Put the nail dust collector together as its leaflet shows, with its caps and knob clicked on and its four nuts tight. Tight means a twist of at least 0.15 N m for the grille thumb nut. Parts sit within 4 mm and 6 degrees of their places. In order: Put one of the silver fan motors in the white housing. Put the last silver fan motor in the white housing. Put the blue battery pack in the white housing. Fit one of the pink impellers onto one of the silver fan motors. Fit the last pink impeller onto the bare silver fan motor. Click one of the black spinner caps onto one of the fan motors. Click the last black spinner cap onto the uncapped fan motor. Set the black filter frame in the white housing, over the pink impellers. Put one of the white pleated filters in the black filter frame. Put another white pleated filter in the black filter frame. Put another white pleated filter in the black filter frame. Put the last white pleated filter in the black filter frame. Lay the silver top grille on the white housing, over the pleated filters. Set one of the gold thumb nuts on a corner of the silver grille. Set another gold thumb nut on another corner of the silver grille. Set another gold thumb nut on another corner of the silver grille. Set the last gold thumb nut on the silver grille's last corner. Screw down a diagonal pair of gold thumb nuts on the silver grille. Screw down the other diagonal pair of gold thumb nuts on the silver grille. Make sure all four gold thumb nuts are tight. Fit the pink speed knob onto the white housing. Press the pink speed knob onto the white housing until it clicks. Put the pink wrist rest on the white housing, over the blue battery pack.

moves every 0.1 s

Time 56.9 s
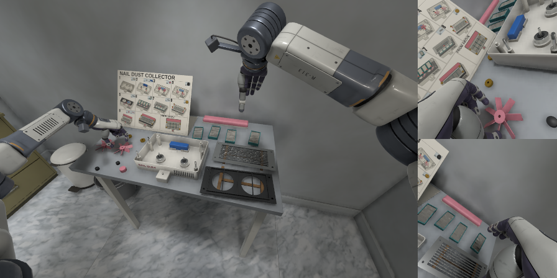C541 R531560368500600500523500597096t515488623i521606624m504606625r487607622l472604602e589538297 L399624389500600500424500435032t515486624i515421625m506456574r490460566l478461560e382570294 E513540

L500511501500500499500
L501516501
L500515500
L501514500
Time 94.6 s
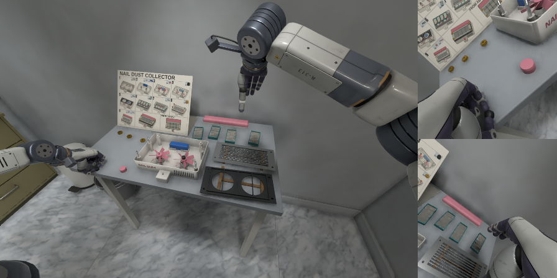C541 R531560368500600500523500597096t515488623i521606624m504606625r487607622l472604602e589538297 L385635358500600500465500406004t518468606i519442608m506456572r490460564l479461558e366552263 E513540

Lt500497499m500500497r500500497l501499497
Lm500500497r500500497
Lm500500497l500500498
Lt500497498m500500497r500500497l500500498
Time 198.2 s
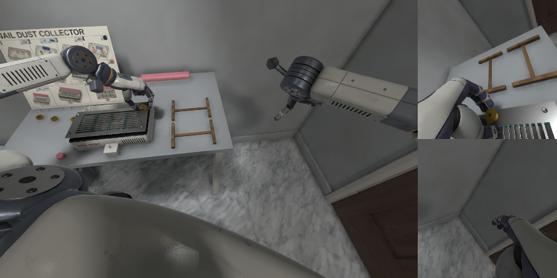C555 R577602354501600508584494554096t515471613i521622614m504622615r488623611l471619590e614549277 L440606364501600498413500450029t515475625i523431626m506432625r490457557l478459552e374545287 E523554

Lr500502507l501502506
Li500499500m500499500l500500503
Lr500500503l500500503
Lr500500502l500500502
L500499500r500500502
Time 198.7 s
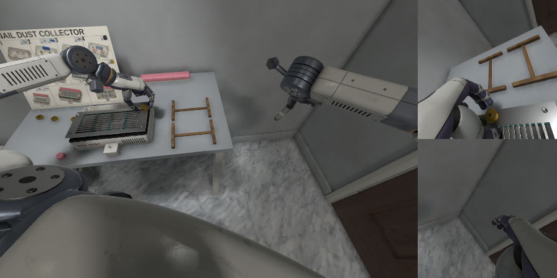C555 R577602354501600508584494554096t515471613i521622614m504622615r488623611l471619590e614549277 L440606364501600498413500450038t515480624i523427626m506427625r490459564l478460558e374545287 E523554

hold
Ll501500501
Lr500501501
Ll501501501
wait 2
L500490500
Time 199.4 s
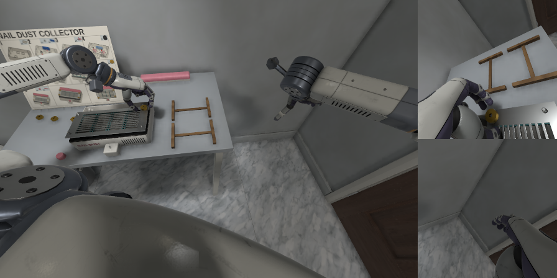C555 R577602354501600508584494554096t515471613i521622614m504622615r488623611l471619590e614549277 L440606363501600498413500450038t515480624i523427626m506427625r490460566l479461560e374545287 E523554

L497480500
L485472501500497501500e496496489
L471472501500494501500e494494482
L456480501500490500500e493487474
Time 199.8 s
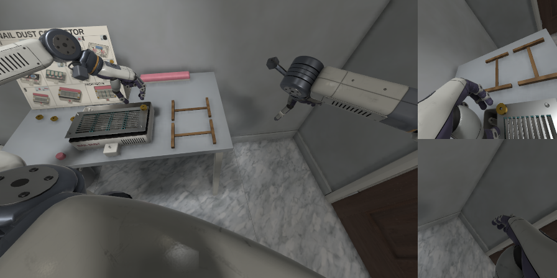C555 R577602354501600508584494554096t515471613i521622614m504622615r488623611l471619590e613549277 L432595364501600498416500446038t515480625i523427626m506427625r490460566l479461560e372543283 E523554

L446491501500488500500e494484473
L441499502500486500500e495486473
L441500503501486500500
L442500502500487501500
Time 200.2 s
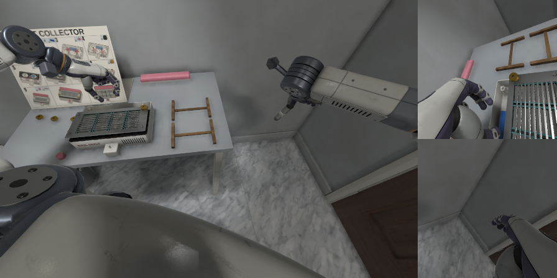C555 R577602354501600508584494554096t515471613i521622614m504622615r488623611l471619590e614549277 L413594365501600499426501433038t515480625i523427626m506427625r490460566l479461560e370538273 E523554

L441500501500487501500
L441500501500486501500
L441500502500486501500
L442500502500487501500
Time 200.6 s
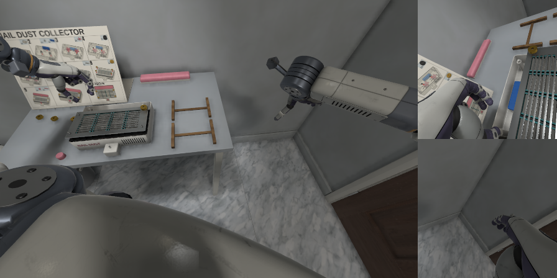C555 R577602354501600508584494554096t515471613i521622614m504622615r488623611l471619590e614548277 L386594365501600499441500419038t515480625i523427626m506427625r490460566l479461560e370536268 E523554

L441500502501487501500
L441501502501486501500
L444503502500487501500
L455511501500490501500
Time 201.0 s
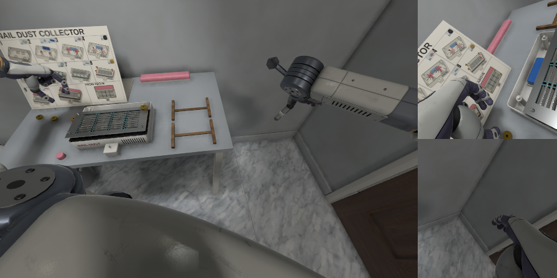C555 R577602354501600508584494554096t515471613i521622614m504622615r488623611l471619590e614548277 L366595366500600500455500411038t515480625i523427626m506427625r490460566l479461560e370536267 E523554

L468521501500493500500
L484530501500496501500
L493534501
L499536500
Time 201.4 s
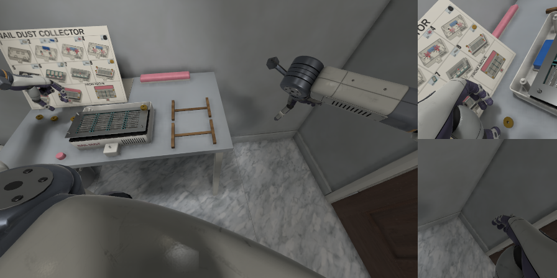C555 R577602354501600508584494554096t515471613i521622614m504622615r488623611l471619590e614548277 L358607366500600500461500408038t515480625i523427626m506427625r490460566l479461560e370539270 E523554

L500535500
L500530500
L500523500
L500512499
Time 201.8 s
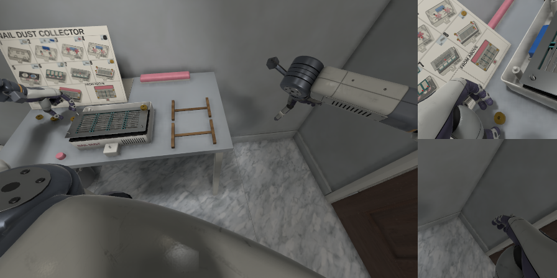C555 R577602354501600508584494554096t515471613i521622614m504622615r488623611l471619590e614548277 L357617366500600500461499408038t515480625i523427626m506427625r490460566l479461560e370542272 E523554

hold
L501500500
L500500500
hold
L500503501
L500509501500500499500
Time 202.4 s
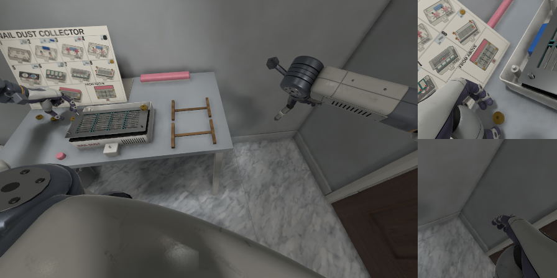C555 R577602354501600508584494554096t515471613i521622614m504622615r488623611l471619590e614548277 L357618366499600500461500408038t515480625i523427626m506427625r490460566l479461560e370542273 E523554

L501514502
L500516502
L500515501
L500513500
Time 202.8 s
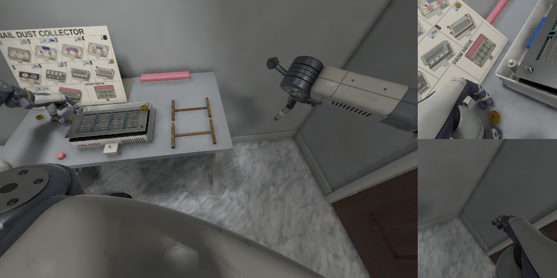C555 R577602354501600508584494554096t515471613i521622614m504622615r488623611l471619590e614548277 L358624367500600500461500408038t515480625i523427626m506427625r490460566l479461560e370544275 E523554

L500509500
hold
hold
Lt500493500i500507500m500506500
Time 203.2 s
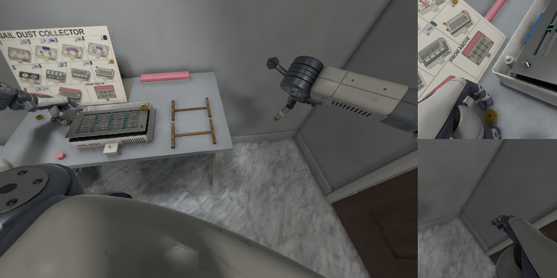C555 R577602354501600508584494554096t515471613i521622614m504622615r488623611l471619590e613548277 L358626367500600500461500408038t515480625i523427626m506427625r490460566l479461560e370545276 E523554

Lt500487500i500513500m500512500
Li500513500m500512500
Lt500495499i500503499m500502499
Lt501491497i499504498m500502498r500499498l500499498
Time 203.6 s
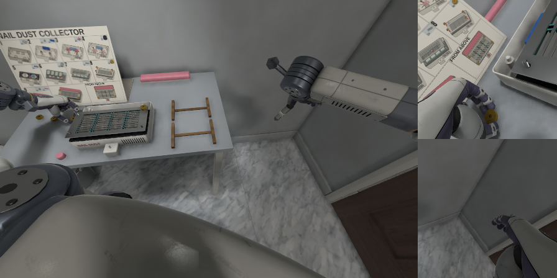C555 R577602354501600508584494554096t515471613i521622614m504622615r488623611l471619590e613548277 L358626367500600500461500408020t515471625i524436626m507436625r490460566l479461560e370545276 E523554

Lt502485495i499506497m499504497r500500497l500500497
Li499507498m499506498r500500497l501500497
Lt501488497i499508498r500500497l501500497
Lr500500497
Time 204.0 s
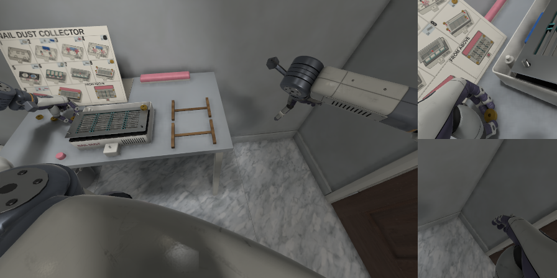C555 R577602354501600508584494554096t515471613i521622614m504622615r488623611l471619590e614548277 L358626367500600500461500408017t515469624i524437625m506437624r490460562l479461556e370545276 E523554

Lr500500497l500500498
Lr500500497l500500498
hold
L500495500r500499497l500499498
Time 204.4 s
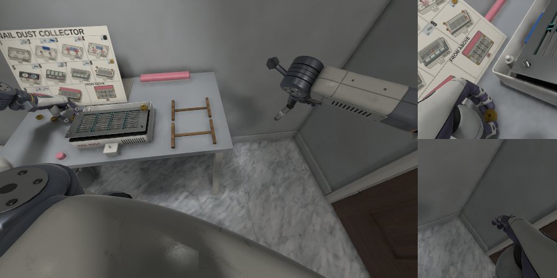C555 R577602354501600508584494554096t515471613i521622614m504622615r488623611l471619590e614548277 L358626367500600500461500408017t515469624i524437625m506438624r490460559l479460553e370545276 E523554

L500486500
L503472499
L507459497m500504499r500499499l500499499
L516452495500501500500
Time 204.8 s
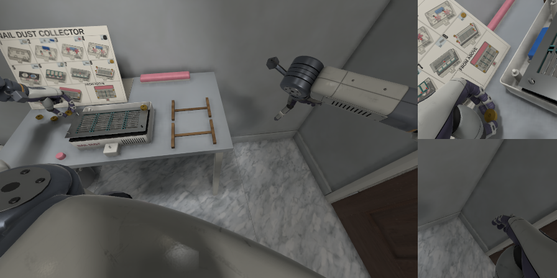C555 R577602354501600508584494554096t515471613i521622614m504622615r488623611l471619590e614548277 L359614366500600500461500408017t515469624i524437625m506437624r490459557l478459552e370542272 E523554

L527453492500503499500
L538462489500504499500r499499499l500499499
L547472486500504499500
L552483484500504500500
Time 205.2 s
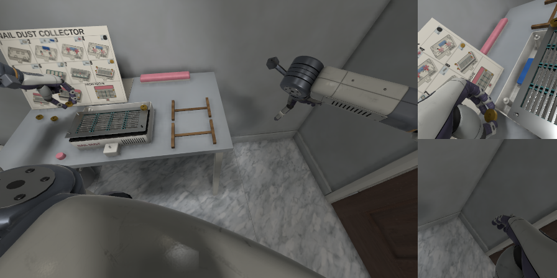C555 R577602354501600508584494554096t515471613i521622614m504622615r488623611l471619590e614548277 L372601362500600500457500410017t515469624i524437625m506437625r490458556l478458551e370535263 E523554

L555491483500505500500
L556497483500505499500
L556500484499505499500
L556500484499505499500e504484497
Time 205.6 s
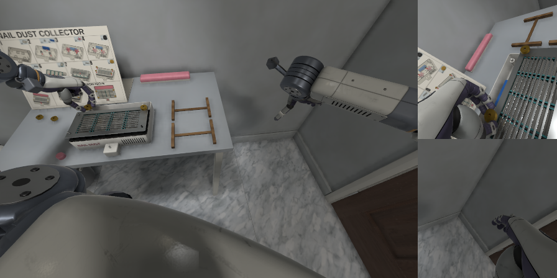C555 R577602354501600508584494554096t515471613i521622614m504622615r488623611l471619590e614548277 L397599355500600500451500413017t515469624i524437625m506437625r490458556l478458551e371529258 E523554

L556500483500505499500
L557500483500505499500
L556500483500505499500
L556500484500505499500
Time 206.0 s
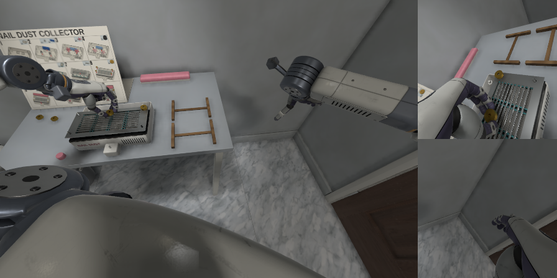C555 R577602354501600508584494554096t515471613i521622614m504622615r488623611l471619590e613548277 L416599349501600500446500416017t515469624i524437625m506437625r490458556l478458551e372523259 E523554

L555501483500505499500
L552503484500505499500
L545504487499504499500
L534506490499503499500
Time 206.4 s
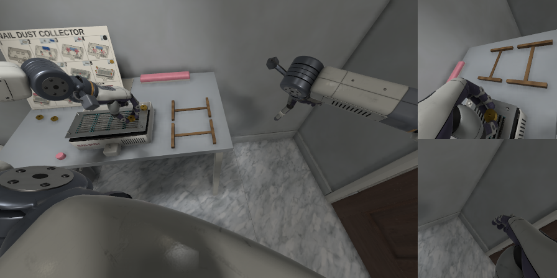C555 R577602354501600508584494554096t515471613i521622614m504622615r488623611l471619590e613548277 L438600343501600499440500420017t515469624i524437625m506437625r490458556l478458551e374520265 E523554

L523509494500502500500
L513508496
L506504498
L502501499500500499500
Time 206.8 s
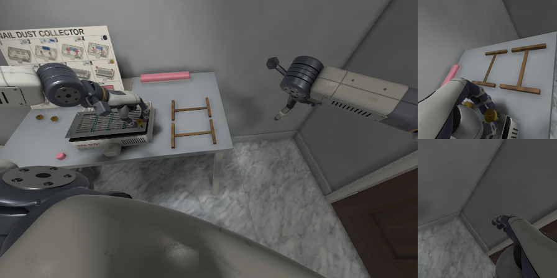C555 R577602354501600508584494554096t515471613i521622614m504622615r488623611l471619590e614548277 L443602341501600499439500421017t515469624i524437625m506437625r490458556l478458551e374521269 E523554

hold
hold
hold
hold
L498500500
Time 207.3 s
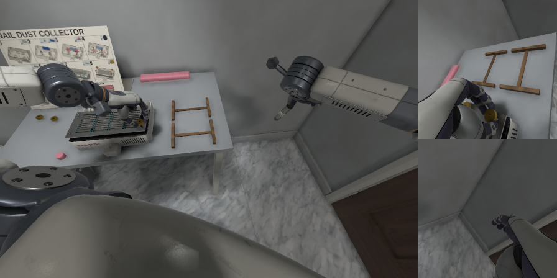C555 R577602354501600508584494554096t515471613i521622614m504622615r488623611l471619590e614548277 L443603341502600499439501421017t515469624i524437625m506437625r490458556l478458551e374521269 E523554

L496501500500500501500
L495501500
L496501499
L498503499
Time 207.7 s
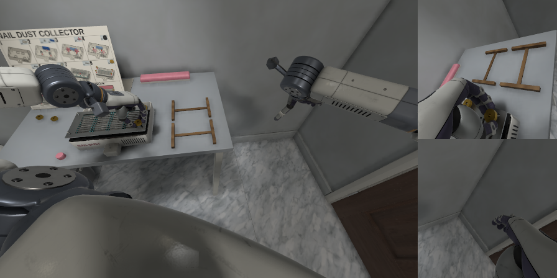C555 R577602354501600508584494554096t515471613i521622614m504622615r488623611l471619590e614549277 L441603341501600499439500421017t515469624i524437625m506437625r490458556l478458551e374521268 E523554

L499504500
L500505500
L500505500
L500504500
